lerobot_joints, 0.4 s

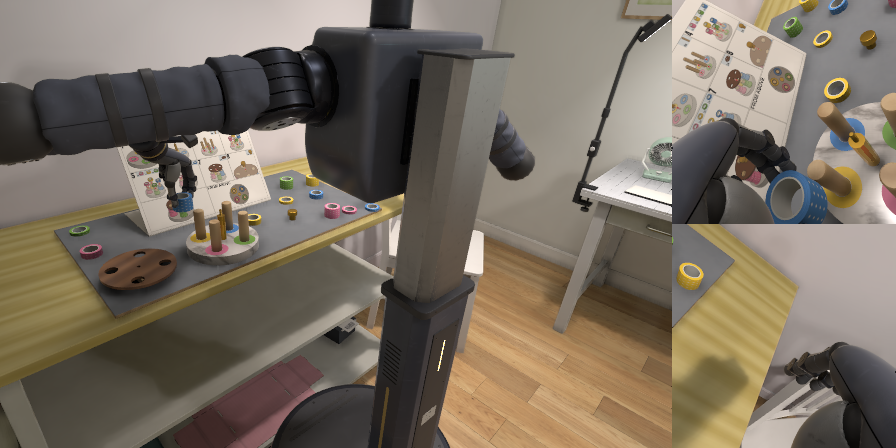R joints -22 44 50 126 62 -90 -2, 354 -480 211, 0 0 -100, 100 0 0, 96, tips 15 -12 123, 21 106 124, 4 106 125, -13 107 122, -28 104 102. L joints 61 84 -78 126 82 -41 -9, 411 268 158, 1 0 -100, -65 76 0, 41, tips 15 -19 124, 24 -75 125, 6 -74 125, -10 -41 58, -22 -41 53. Torso joints 764. Base. Camera -491 569 550, 67 -59 -45, -64 -77 4
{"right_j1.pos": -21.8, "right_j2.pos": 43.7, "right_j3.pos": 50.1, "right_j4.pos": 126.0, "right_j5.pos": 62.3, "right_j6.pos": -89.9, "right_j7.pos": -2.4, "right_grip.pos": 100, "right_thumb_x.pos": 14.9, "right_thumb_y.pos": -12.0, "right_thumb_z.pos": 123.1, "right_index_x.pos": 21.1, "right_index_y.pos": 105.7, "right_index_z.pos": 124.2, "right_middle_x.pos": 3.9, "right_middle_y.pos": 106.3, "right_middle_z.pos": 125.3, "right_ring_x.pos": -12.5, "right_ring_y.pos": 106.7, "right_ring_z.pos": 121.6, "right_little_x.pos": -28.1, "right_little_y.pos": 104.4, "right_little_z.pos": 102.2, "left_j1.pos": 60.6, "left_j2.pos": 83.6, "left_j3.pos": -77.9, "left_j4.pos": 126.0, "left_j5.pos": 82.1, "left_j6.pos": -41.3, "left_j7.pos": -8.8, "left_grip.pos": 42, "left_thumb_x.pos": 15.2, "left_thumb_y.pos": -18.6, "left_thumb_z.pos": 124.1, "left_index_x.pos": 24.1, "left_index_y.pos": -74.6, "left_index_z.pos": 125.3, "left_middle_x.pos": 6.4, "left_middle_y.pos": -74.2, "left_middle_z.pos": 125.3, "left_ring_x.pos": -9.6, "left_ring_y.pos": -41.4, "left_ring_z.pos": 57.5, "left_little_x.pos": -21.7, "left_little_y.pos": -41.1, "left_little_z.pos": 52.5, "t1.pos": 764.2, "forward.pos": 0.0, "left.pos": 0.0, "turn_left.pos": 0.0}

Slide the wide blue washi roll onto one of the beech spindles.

{"right_j1.pos": -21.9, "right_j2.pos": 43.6, "right_j3.pos": 50.1, "right_j4.pos": 126.1, "right_j5.pos": 62.3, "right_j6.pos": -89.9, "right_j7.pos": -2.5, "right_grip.pos": 100, "right_thumb_x.pos": 14.9, "right_thumb_y.pos": -12.0, "right_thumb_z.pos": 123.1, "right_index_x.pos": 21.1, "right_index_y.pos": 105.6, "right_index_z.pos": 124.3, "right_middle_x.pos": 3.9, "right_middle_y.pos": 106.3, "right_middle_z.pos": 125.3, "right_ring_x.pos": -12.6, "right_ring_y.pos": 106.7, "right_ring_z.pos": 121.6, "right_little_x.pos": -28.1, "right_little_y.pos": 104.3, "right_little_z.pos": 102.2, "left_j1.pos": 67.7, "left_j2.pos": 67.8, "left_j3.pos": -81.8, "left_j4.pos": 124.7, "left_j5.pos": 83.3, "left_j6.pos": -48.1, "left_j7.pos": -12.4, "left_grip.pos": 27, "left_thumb_x.pos": 16.0, "left_thumb_y.pos": -26.2, "left_thumb_z.pos": 122.7, "left_index_x.pos": 23.6, "left_index_y.pos": -70.3, "left_index_z.pos": 124.7, "left_middle_x.pos": 6.3, "left_middle_y.pos": -70.2, "left_middle_z.pos": 124.4, "left_ring_x.pos": -9.6, "left_ring_y.pos": -41.5, "left_ring_z.pos": 57.3, "left_little_x.pos": -21.1, "left_little_y.pos": -40.3, "left_little_z.pos": 53.1, "t1.pos": 764.5, "forward.pos": -0.1, "left.pos": 0.0, "turn_left.pos": 0.0}
